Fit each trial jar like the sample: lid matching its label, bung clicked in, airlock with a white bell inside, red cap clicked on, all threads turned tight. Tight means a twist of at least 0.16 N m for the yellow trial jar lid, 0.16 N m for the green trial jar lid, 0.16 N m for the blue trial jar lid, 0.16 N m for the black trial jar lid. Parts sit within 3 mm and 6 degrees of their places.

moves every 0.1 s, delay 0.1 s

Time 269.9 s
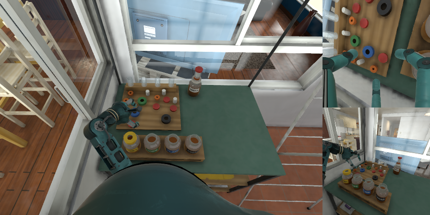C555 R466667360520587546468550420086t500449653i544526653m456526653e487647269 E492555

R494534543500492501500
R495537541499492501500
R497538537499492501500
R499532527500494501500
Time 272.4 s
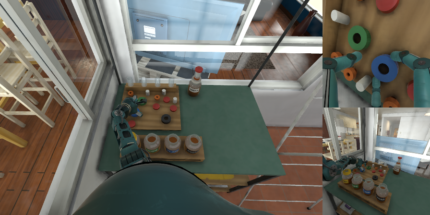C555 R465698388512587547480549415063t500462651i535520652m464521652e483638288 E492555

hold
R500499500t500501500m510494498
R500495500
R500489499
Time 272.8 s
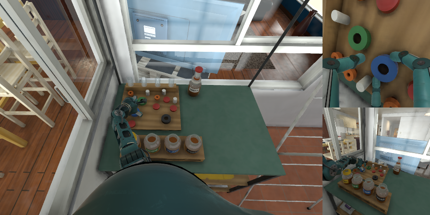C555 R465698388512587547480549415060t500466650i535520652m465520652e483638288 E492555

R502478497500502501500
R505467493500504501500
R510461485500507500500
R515459477500509499500
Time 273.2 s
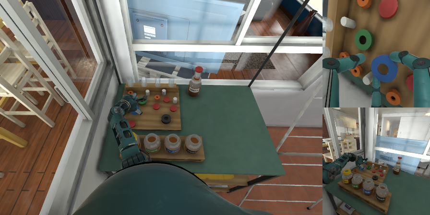C555 R466686385513587547476549416060t500466650i535520652m464521652e485641284 E492555

R520462470499511500500
R524467465499511500500
R526473462500511499500
R527476461500512499500
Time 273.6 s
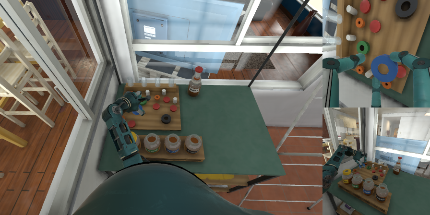C555 R476670372520587544463549421060t500466650i534520652m464521652e489645274 E492555

R528479460499512500500
R529482459499511500500
R529485458499511499500
R530486457499512499500
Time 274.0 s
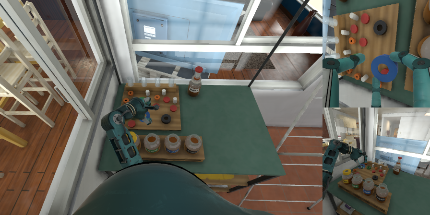C555 R488661353526588540450548428060t500466650i534520652m464521652e494649264 E492555

R531488457500512499500
R531490458500512499500
R532493458499512499500
R532495459499511499500
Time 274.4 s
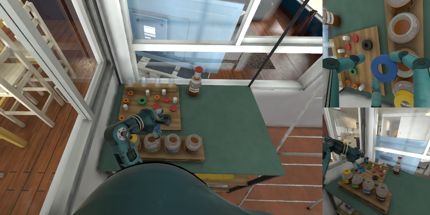C555 R502656334533587535439548437060t500466650i534520652m464521652e500651254 E492555

R526499469500507500500
R519502481500504500500
R511503491
hold
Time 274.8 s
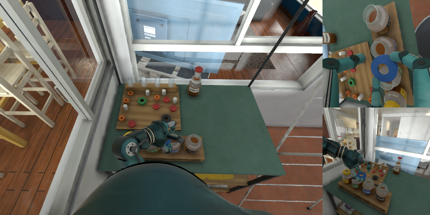C555 R512656323536588532433548443060t500466650i534520652m464521652e505651245 E492555

R500500500
hold
hold
hold
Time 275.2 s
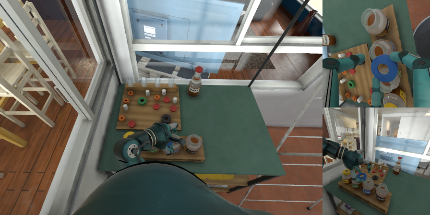C555 R512656322536588532434548443060t500466650i534520652m464521652e505651245 E492555

hold
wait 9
R502500502
R512503510
R522505517
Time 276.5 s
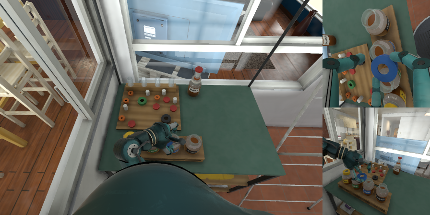C555 R513656323536588532434548443060t500466650i534520652m464521652e504651245 E492555

R520508516
R513511511
R507512505
R502511500
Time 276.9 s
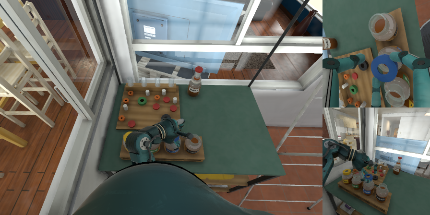C555 R521660329536588531433548443060t500466650i534520652m464521652e504651245 E492555

R500510499
R500508500
R500507500
R500506500
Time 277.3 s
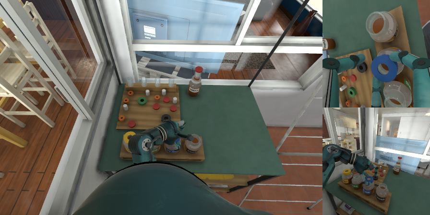C555 R521664329536588532434548443060t500466650i534520652m464521652e505651243 E492555

hold
hold
hold
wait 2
Rt500499500i492495498m508495498
